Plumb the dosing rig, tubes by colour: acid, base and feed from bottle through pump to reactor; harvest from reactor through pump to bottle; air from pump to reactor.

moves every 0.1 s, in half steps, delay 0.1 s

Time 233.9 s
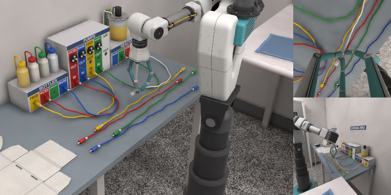C533 R503730623499600500568500426011t500495700i511508701m486510698e584648664

R514454548499550498500
R508458550500550500500
R502462552502550499500
R497470554503550501500
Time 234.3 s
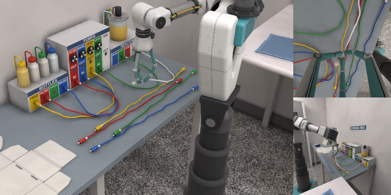C533 R505724631500600500547500412011t500495700i511508701m486510698e589643665

R488480559504548505500
R480490561504548507500
R472500564506548511500
R469508565506548513500
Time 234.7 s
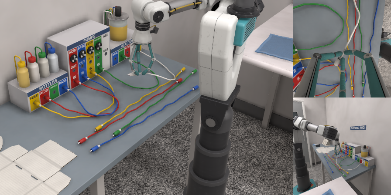C533 R501722642496600503517503402011t500495700i511508701m487510698e591641665

R465512566506548513500
R463512567507548515500
R463512567505548515500
R463512567505548515500
